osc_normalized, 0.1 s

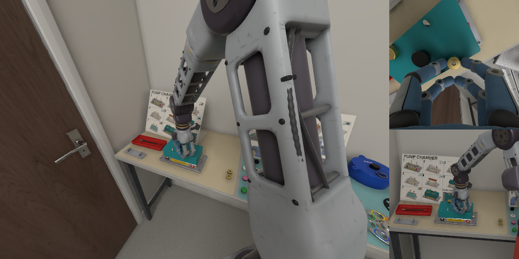R 761 62 100, 1 0 -100, -95 -32 -1, 24, tips 18 -20 147, 18 20 146, -18 8 142, -18 -8 143. Base. Head -18 33. Camera 297 162 541, 80 -26 -54, -31 -95 0

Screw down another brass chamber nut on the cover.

[0.000, 0.000, 0.000, 0.000, 0.000, 0.000, 0.50, 0.000, -0.019, -0.001, 0.000, 0.021, 0.000, 0.000, 0.039, 0.006, 0.000, -0.034, 0.005, 0.000, 0.000, 0.000, 0.000, 0.000]
